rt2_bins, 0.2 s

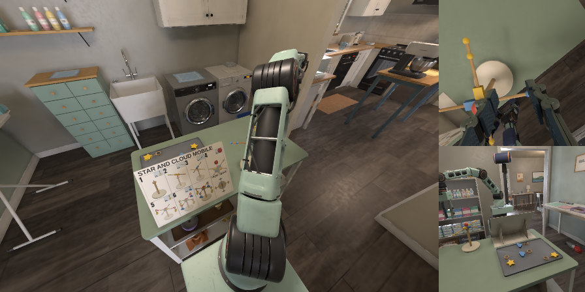R 437 -470 1147, 1 0 -100, -42 -91 0, 46. Base. Head -27 44. Camera -7 98 1589, 64 -33 -70, -45 -89 0

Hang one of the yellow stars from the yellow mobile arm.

0 128 130 133 129 127 129 169 128 128 128 128 128
